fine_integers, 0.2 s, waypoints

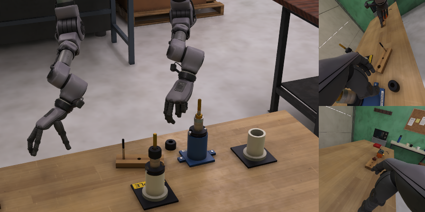R 562 -152 124, 36 9 -93, 49 -86 10, 96, tips 15 -12 123, 26 105 124, 5 106 125, -16 106 122, -40 102 103. L 346 251 139, 6 4 -100, -86 51 -3, 37, tips 15 -21 124, 23 -73 126, 5 -73 125, -11 -40 66, -27 -38 59. Camera 2002 294 1112, -87 -5 -49, -6 100 0
56173,-15240,12448,29691,8153,5958,9600,1501,-1204,12307,2592,10542,12444,500,10633,12532,-1610,10618,12174,-3972,10202,10319,34573,25055,13895,-15172,26664,61,3749,1460,-2090,12447,2285,-7342,12576,500,-7337,12509,-1131,-4009,6568,-2708,-3773,5916

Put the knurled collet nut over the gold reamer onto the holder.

56183,-15227,12453,29692,8163,5962,9600,1499,-1201,12307,2591,10539,12445,500,10631,12533,-1610,10615,12175,-3972,10200,10320,33946,24034,9829,-17001,26010,11,4140,1460,-1823,12448,2286,-7555,12526,500,-7560,12510,-1139,-4008,6578,-2729,-3788,5861
